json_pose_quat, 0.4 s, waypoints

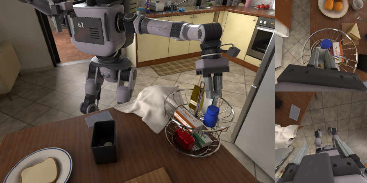R 338 45 377, 0 0 -100, 0 -100 0, 94. L 428 741 235, 40 27 -88, 56 -83 0, 21. Camera 967 703 568, -76 -35 -55, -41 91 -2
{"right": {"position": [0.338, 0.045, 0.377], "rotation": [0.000, -1.000, 0.000, 0.000], "gripper": 0.094}, "left": {"position": [0.428, 0.741, 0.235], "rotation": [0.070, -0.926, -0.286, -0.235], "gripper": 0.021}}

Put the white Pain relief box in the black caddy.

{"left": {"position": [0.418, 0.727, 0.350], "rotation": [0.055, -0.948, -0.225, -0.219], "gripper": 0.017}}
